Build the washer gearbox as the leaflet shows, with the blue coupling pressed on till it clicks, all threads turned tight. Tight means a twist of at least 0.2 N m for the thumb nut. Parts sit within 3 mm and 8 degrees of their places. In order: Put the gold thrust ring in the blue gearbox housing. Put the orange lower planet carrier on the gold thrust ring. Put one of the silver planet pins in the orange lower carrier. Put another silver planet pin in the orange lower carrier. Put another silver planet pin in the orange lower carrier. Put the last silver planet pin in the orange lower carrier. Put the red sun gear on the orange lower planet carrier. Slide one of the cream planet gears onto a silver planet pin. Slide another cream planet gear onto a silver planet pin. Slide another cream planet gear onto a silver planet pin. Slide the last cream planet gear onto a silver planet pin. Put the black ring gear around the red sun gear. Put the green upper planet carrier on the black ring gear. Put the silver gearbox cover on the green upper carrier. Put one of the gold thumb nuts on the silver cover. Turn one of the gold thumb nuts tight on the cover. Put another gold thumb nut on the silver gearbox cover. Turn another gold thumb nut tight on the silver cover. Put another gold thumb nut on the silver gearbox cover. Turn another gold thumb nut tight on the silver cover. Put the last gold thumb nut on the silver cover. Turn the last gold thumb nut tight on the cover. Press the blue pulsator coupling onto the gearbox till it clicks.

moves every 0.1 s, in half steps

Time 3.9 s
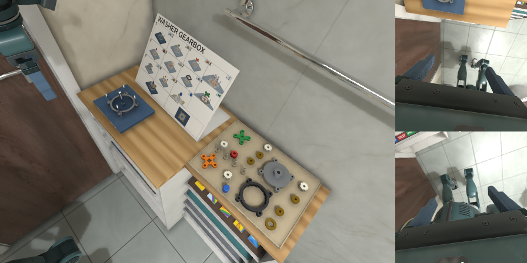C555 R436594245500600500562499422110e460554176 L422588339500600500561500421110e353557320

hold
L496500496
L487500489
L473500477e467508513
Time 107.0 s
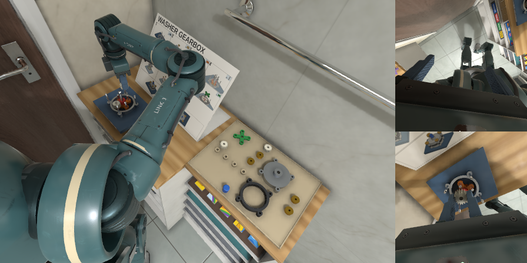C555 R444645397500600500548500412024e500584348 L353561321499600500600501501110e297542286

R500550502
R502532500
R500514500
hold
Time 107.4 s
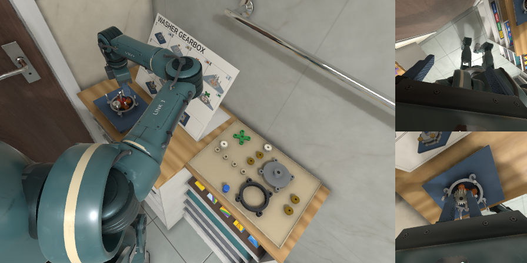C555 R444653397500600501548500412024e500588348 L353561321499600500600501501110e297542286

R502500500
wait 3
R500502500500498500500
hold
R500506500
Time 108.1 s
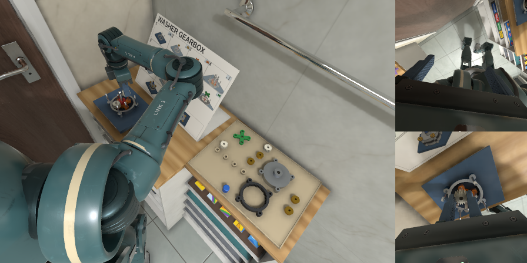C555 R444653397500600500549500413024e500588348 L353561321499600500600501501110e297542286

R500510500
R500512500
R500510500
R500508500
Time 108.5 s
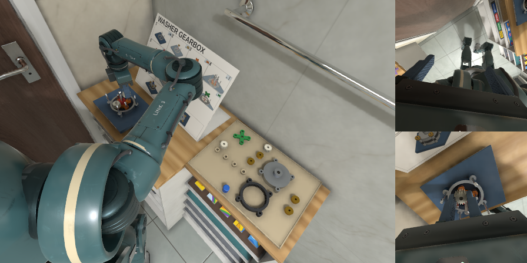C555 R444655397500600500549500413024e500589348 L353561321499600500600501501110e297542286

R500506500
R500504500
hold
hold
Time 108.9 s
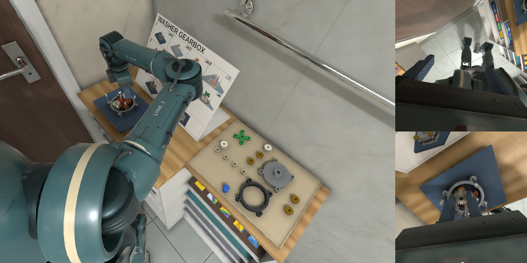C555 R444656397500600501549500413024e500589348 L353561321499600500600501501110e297542286

hold
R500504500
R500510500
R500518500
R500522500
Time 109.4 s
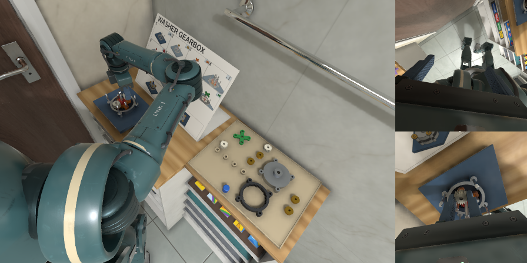C555 R444658397500600501549500413024e500590348 L353561321499600500600501501110e297542286

R500518500
R500512500500500500510
R500508500500500500508
hold
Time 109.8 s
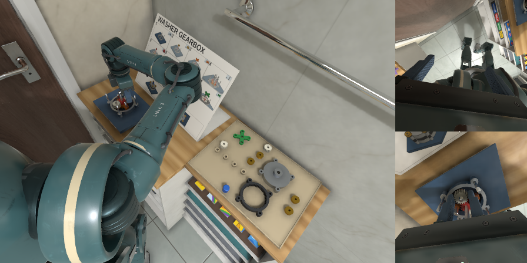C555 R444661397500600500549500413032e499592348 L353561321499600500600501501110e297542286

hold
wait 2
R500490500
R500476500
R500452500
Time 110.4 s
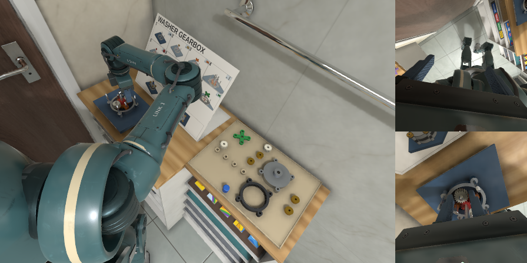C555 R444659397500600500549500413032e500591348 L353561321499600500600501501110e297542286

R502432498500500500505
R507422493
R521422486500502500500
R546448463500506500500
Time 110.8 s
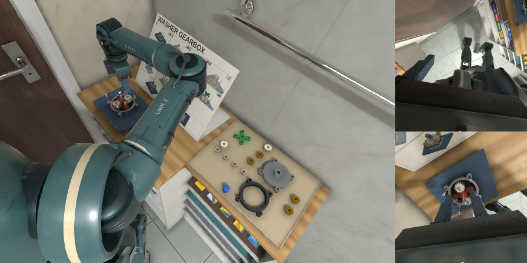C555 R446644395500600501548500412037e503584347 L353561321500600500600500501110e297542286

R574480442500510500500
R589502432500512500500e591492442
R591506430500512500500
R591510428498512500500
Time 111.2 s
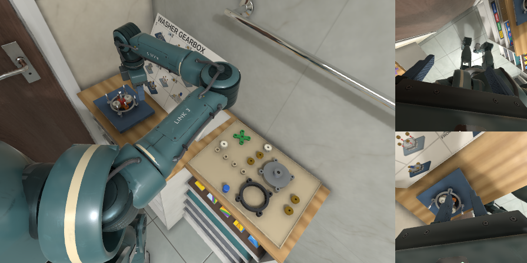C555 R461641384500600501542501409037e521582335 L353561321500600500600500501110e297542286

R589514430498512500500
R591516432498512498500
R591518430498510498500
R589520430500510500500
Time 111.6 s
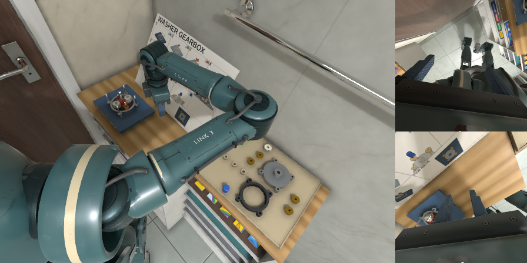C555 R482645367500600501533500406037e537584317 L353561321500600500600500501110e297542286

R589522428500512500500
R589522430498512500500
R589522430498512498500
R589520432498512498500
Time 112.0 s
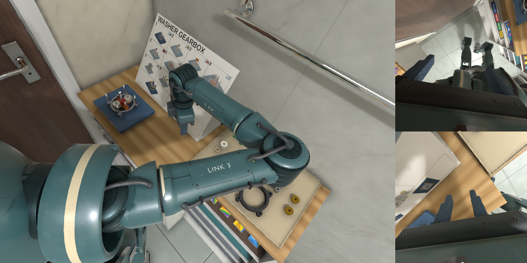C555 R501649352500600501525500403037e547588293 L353561321500600500600500501110e297542286

R590520436500512500500
R597522450500512500500
R601522469500514500500
R601520506498514500500
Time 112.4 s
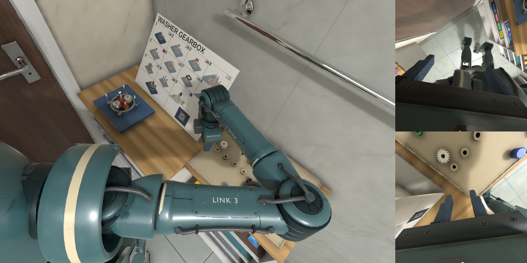C555 R522654342500600501516501401037e549590272 L353561321500600500600500501110e297542286

R594520536498512500500
R571528549500510500500
R549534545500508498500
R527532529
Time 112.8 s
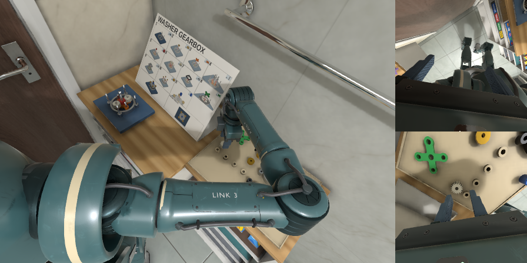C555 R537659350500600500508500400037e549590277 L353561321500600500600500501110e297542286

R511526513
R500516502
R498506500502500500500
hold
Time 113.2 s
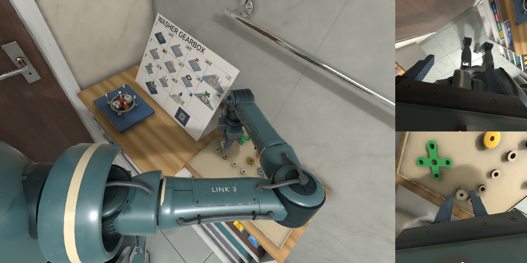C555 R539663351500600500508500400037e549590279 L353561321500600500600500501110e297542286

hold
R500506500
R500512500
R502520500500498498500
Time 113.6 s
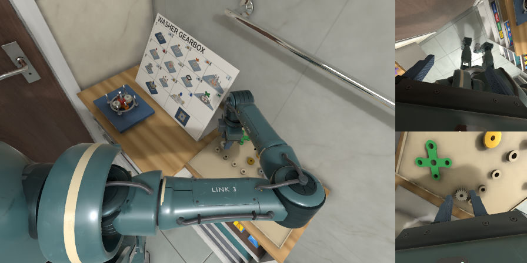C555 R539664351500600500508500400037e549590279 L353561321499600500600501501110e297542286

R502524502
R500520500
R500512500
hold
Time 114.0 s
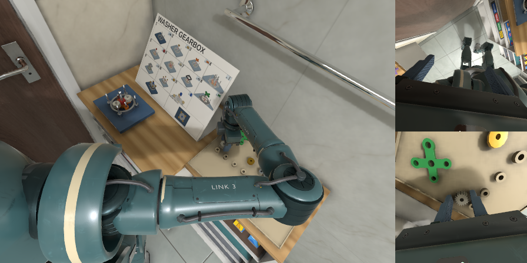C555 R539668351501600500509500400037e549591280 L353561321499600500600501501110e297542286

R500502500
R500502500500500500476
hold
hold
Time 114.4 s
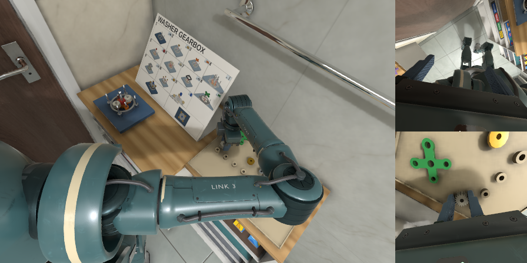C555 R539669351501600500509500400025e549591281 L353561321499600500600501501110e297542286

hold
hold
hold
R500488500
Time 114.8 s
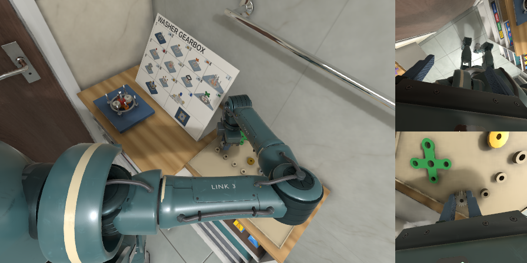C555 R539669351501600500509500400024e549591281 L353561321499600500600501501110e297542286

R500476500
R498458500
R496442498
R483436494500504502500
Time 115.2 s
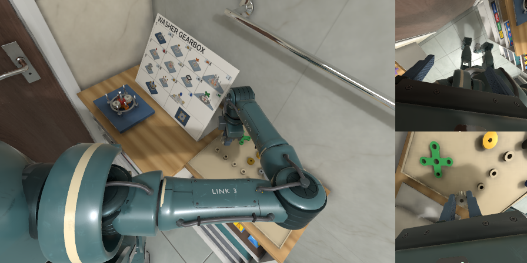C555 R539660351501600500509500400024e549590278 L353561321499600500600501501110e297542286

R467440487500508502500
R436456481498516500500
R409472479498522500500
R396482489500526500500
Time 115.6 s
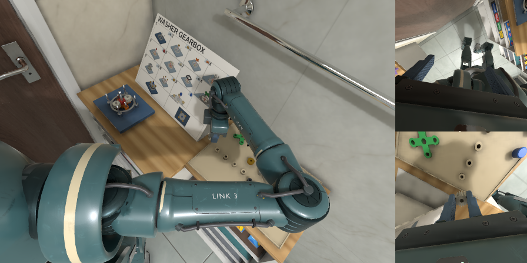C555 R524650347501600500495500400024e549590277 L353561321499600500600501501110e297542286

R394484501500528500500
R391484519500530500500
R395482535498530502500e487486592 Le500500500
R398482547498528502500e478474603
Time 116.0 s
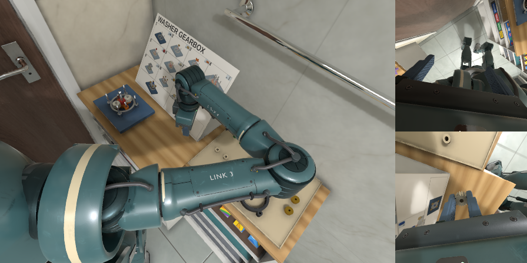C555 R501646352501600500474500403024e548589291 L353561321499600500600501501110e297542286

R405480556500526500500e469476608
R405482558500526500500e459480607
R406482560502528502500
R406482560502528502500
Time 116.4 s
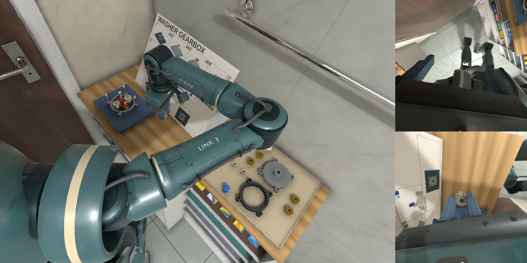C555 R481643365501600500456500410024e539584314 L353561321499600500600501501110e297542286

R405484558500526500500
R405488558500526500500
R405492558502526502500
R405494558502526502500
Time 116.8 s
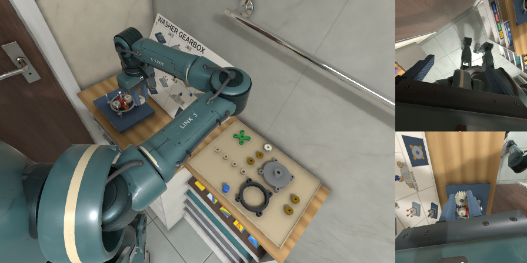C555 R463640376501600500441500419024e524581332 L353561321499600500600501501110e297542286

R407498556500526500500
R421512550500522500500e423496552
R438528541502516500500
R466546524502510502500
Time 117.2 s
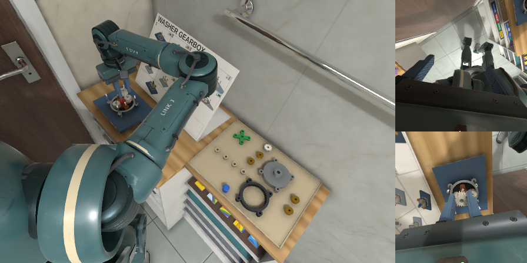C555 R445644387501600500429500430024e507581344 L353561321499600500600501501110e297542286

R487558509
R500548502
R500532500
R500514500
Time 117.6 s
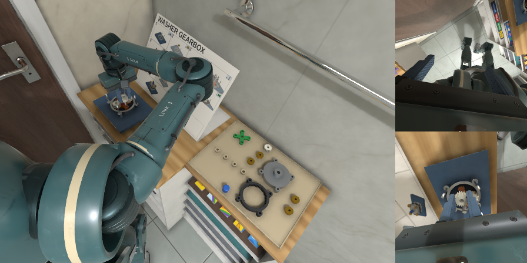C555 R444653387500600500428500431024e506586345 L353561321499600500600501501110e297542286

hold
hold
R502500500500502498500
R502502498
R502506498
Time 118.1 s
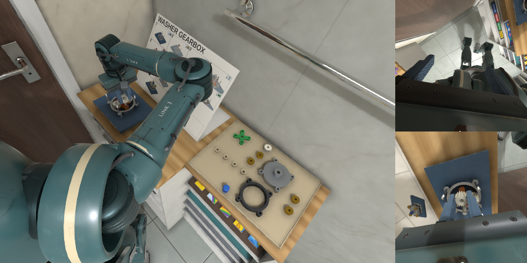C555 R445653387501600500427501431024e505586345 L353561321500600500600500501110e297542286

R500510500
R500512500
R500510500
R500508500
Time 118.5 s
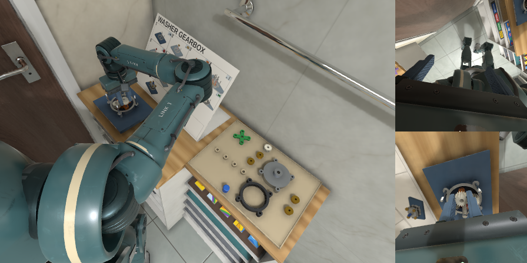C555 R445655387501600500427501431024e505587346 L353561321500600500600500501110e297542286

R500506500
R500504500
hold
hold
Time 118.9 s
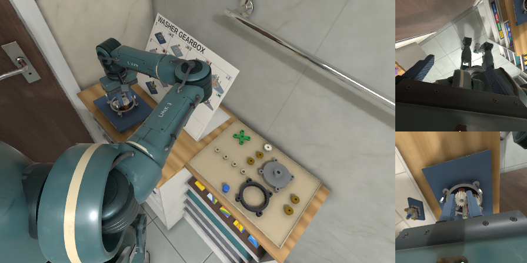C555 R445656387501600500427501431024e505588346 L353561321499600500600501501110e297542286

R500506500
R500512500
R500518500
R500522500
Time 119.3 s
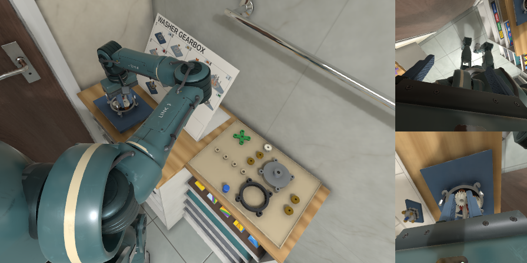C555 R445659387501600500427500431024e505589346 L353561321499600500600501501110e297542286

R500520500
R500514500500500500510
R500508500500500500508
hold
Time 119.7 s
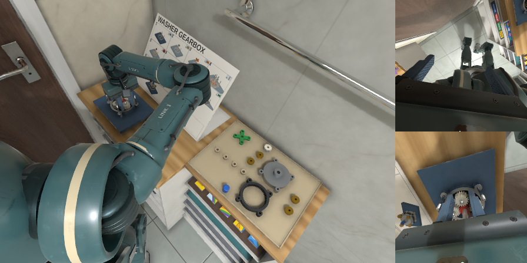C555 R445662387501600500427500431032e505590346 L353561321499600500600501501110e297542286

hold
R500500500
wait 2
R500490500
R500476500
R500454500
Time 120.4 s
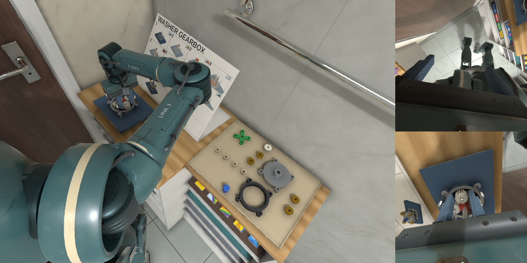C555 R445658387501600500427500431032e505589346 L353561321499600500600501501110e297542286

R502438498500500500505
R504424496500498500500
R513422491500496498500
R543444471498484498500
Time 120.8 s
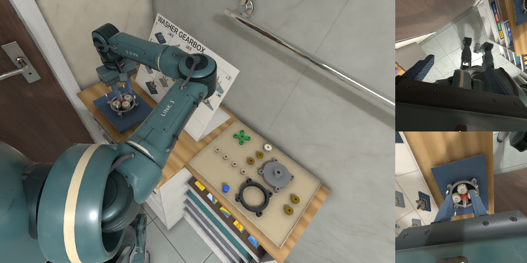C555 R447643385501600500429501429037e507583344 L353561321500600500600500501110e297542286

R574472454496474496500
R591494442496468496500e577492446
R594504440496466496500
R594506438497466494500
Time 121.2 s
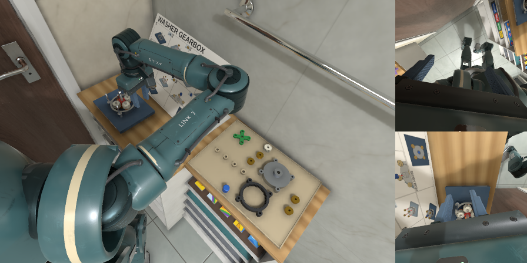C555 R466642373504600498448501415037e523581333 L353561321500600500600500501110e297542286

R594506438497466494500
R596506440497466494500
R596508440495466494500
R594508440497466494500
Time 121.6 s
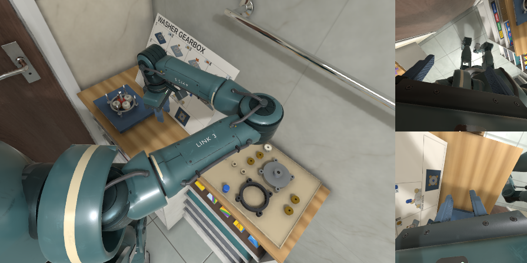C555 R486643360508600498471501404037e537583316 L353561321500600500600500501110e297542286

R594508440497466494500
R592508440497466494500
R594508440497466494500
R596508442499464494500
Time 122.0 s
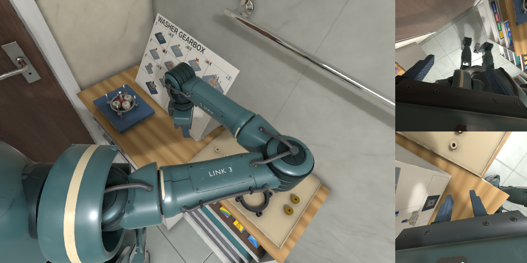C555 R506644348512599500496500400037e547587293 L353561321500600500600500501110e297542286

R597508448499464494500
R602508455499464494500
R605510465499464494500e496522402
R606512477499462494500e494522418
